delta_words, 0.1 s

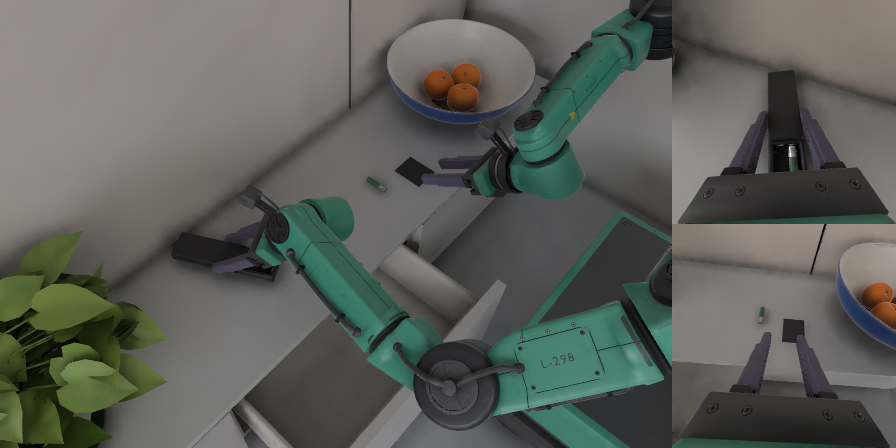R 162 741 649, -58 61 54, 68 0 73, 37. L -196 780 510, -73 65 20, 26 0 97, 47. Camera 1069, -2 81 59, 100 2 0

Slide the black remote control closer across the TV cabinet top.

R right 0 L right 18 up 13 near 1 ccw 6 close 10
